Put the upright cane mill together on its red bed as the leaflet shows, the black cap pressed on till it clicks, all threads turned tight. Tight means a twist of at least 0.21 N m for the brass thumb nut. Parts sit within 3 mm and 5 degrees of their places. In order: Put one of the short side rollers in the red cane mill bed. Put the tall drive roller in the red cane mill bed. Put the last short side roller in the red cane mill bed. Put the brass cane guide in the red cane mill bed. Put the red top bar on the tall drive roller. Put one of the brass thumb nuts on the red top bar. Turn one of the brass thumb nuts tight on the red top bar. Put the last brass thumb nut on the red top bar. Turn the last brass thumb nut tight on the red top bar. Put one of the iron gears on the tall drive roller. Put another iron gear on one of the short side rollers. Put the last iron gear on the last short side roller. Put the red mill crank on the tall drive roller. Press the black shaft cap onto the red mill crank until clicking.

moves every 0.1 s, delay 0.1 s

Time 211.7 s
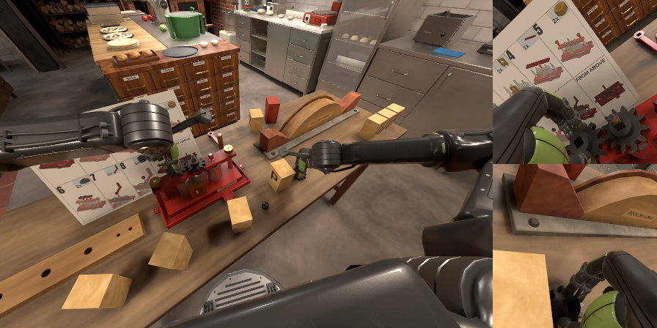C549 R550622347500600500517500599025t515526624i523566625m507566625r490540566l479539560e614547297 L448587324499600501560501420021t516472624i523435624m506437625r490457556l478459551e392538278

Rt500504500i500501500
Rt500505499i500498499m500497499
Rt501511497i499494498m500494498r500500497l500500498
Rt501516495i499490497m500491497l501500497
Rt501512496i499492498m500493498r500500497 L499500499500498500500
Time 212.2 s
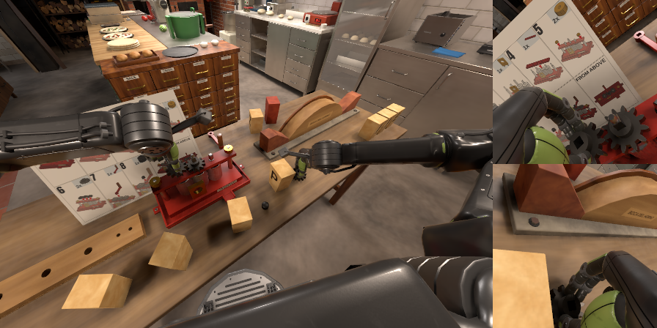C549 R550622347500600500517500599022t515529624i524565625m506566625r490540564l479539558e614547297 L448587324499600501560501420021t516472624i523435624m506437625r490457556l478459551e392539278

Rt501509498i499494499m500495499r500500497l501501497 L499503499500496500500e503496502
Rr500500497 L500506499500496500500e504492502
Rr500500497l500500498 L500506499e503493501
Rt501510497r500500497l500500498 L499505499e501497500
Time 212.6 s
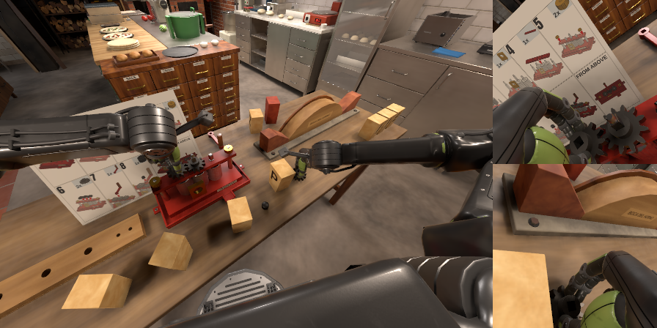C549 R550622347500600500517500599021t515528624i523564625m507565625r490540561l479540555e614547297 L448590325499600500563501423021t516472624i523435624m506437625r490457556l478459551e393537279

L499505499
Rr500501498l500501498 L499503499
hold
L499500498
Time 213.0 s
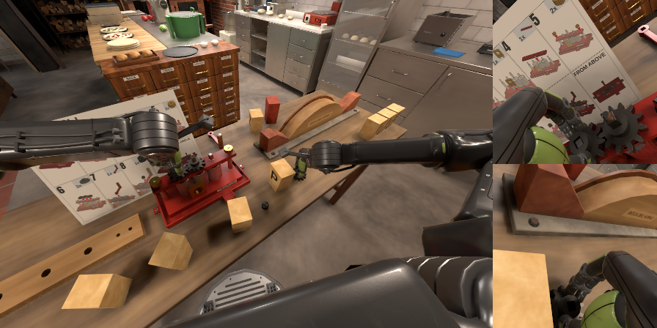C549 R550622347500600500517500599021t515528624i523564625m507565625r490540558l479541552e614547297 L448592325499600500563501423021t516472624i523435624m506437625r490457556l478459551e393537279

Rr500501499l500501499 Lt500486496i500501500m499513494
hold
L499500499t500493499m500507498
Rr499501499 Lt499500500i500501500m501500500
Lt500502500i500498500m500498500
Lt500504500i500495500m500496500
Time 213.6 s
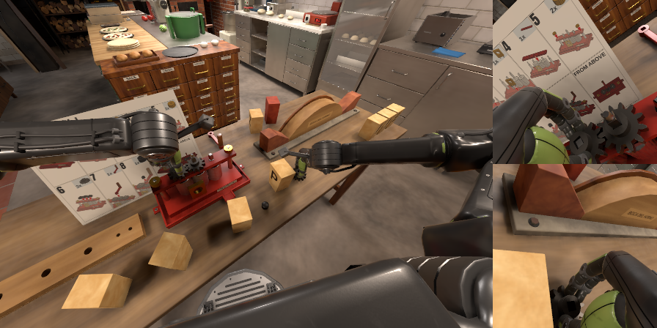C549 R550622347500600500517500599021t515528624i523564625m507565625r490542557l478541551e614547297 L448592325499600500563501423023t516473624i524435624m506436626r490457556l478459551e393537279

Lt499507500i500491501m500490500r500501502l500501502
Lt499507500i500495501m500489500r500504503l500501504
Lt499507500m500491499r500501505l500501503
Lt499505500m500495499r500501503l501501505
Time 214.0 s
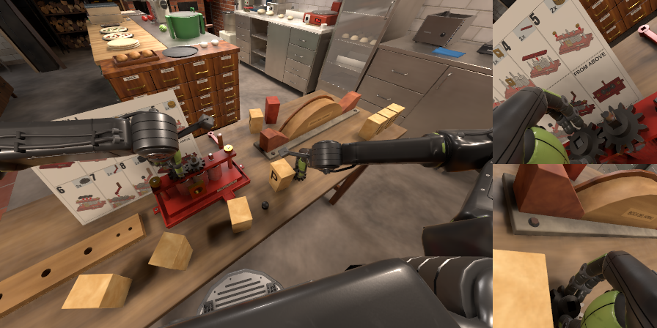C549 R550622347500600500517500599021t515528624i523564625m507565625r490542556l478542551e614547297 L448592325499600500563501423037t515479624i524427625m506426625r490459558l478460554e393537279

R499495499 L495496498500501500500t500501500m500499500r499499505
R499488499 L489488496500503500500t500498500i500499500m500502500l501501504
R499479499 L477483493500507500500i500499500m500503500r500499503l500500502
R499472498t501512497i499494498m499495498r500501499 L463483490500511499500m500503500r500500502l500500501
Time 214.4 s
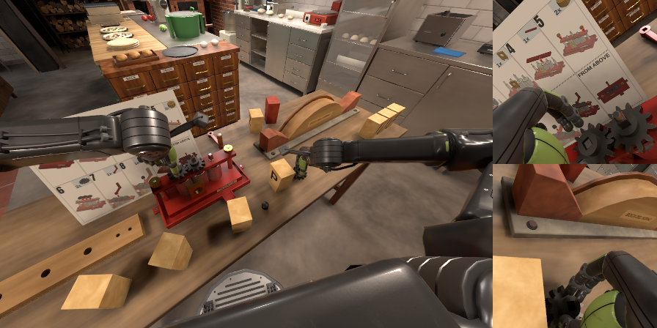C549 R549619347500600500517500599022t515528624i523565625m507565625r490542556l478542551e614547296 L444589324499600500561501420040t515481624i524427625m506424625r490459564l479461559e390536276

R499462499t501511497l500500499e504487493 L454484488500513499500
R499454499t502513497i499493498 L450484487500515500500
R498449499t502514496m500494497 L451484487500515500500r500501501
R496448499t502515496i499492498 L452485487500515500500
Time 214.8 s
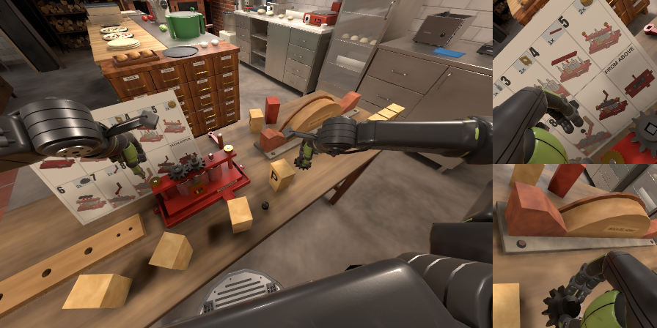C549 R550603347500600500517500599021t516529624i523565625m506565625r490543556l478542551e616542293 L425583319500600500543500410038t515480624i524427625m506427625r490459565l478461559e375537255

R487451499500499499500t501516495i499490497m500492497 L457487489500513500500
R475457498500497499500 L465489491500510500500
R463469497500495500500e476474520 L477492494500507500500
R454482496500493500500e469475524 L490496497e497499489
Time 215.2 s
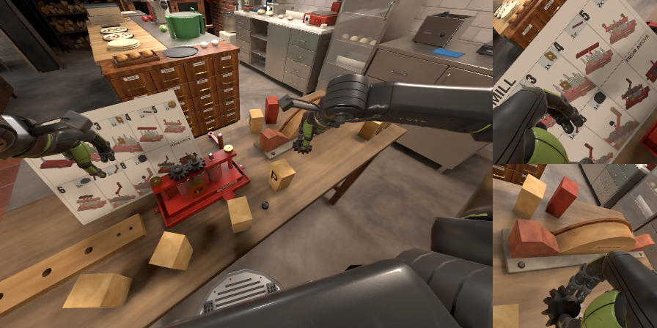C549 R542583346500600500514500599021t516529624i524564625m506564625r490543556l478542551e613535296 L409578315500600499527499404038t515480624i524427625m506427625r490460566l478461559e368542234

R451492495500492500500e466479526 L498499499
R450497495500492500500e461484527
R449499496500493500500e459487526
R448499495500493501500e457488523
